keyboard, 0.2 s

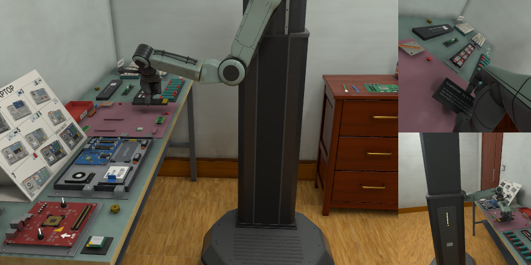R -229 579 1596, 0 100 0, 6 0 100, 32, tips 21 22 133, 22 91 134, 8 54 76, -13 51 68. Base. Camera 618, -1 41 91, 100 4 0

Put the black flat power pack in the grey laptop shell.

> a3 r9 s38 q8 x15
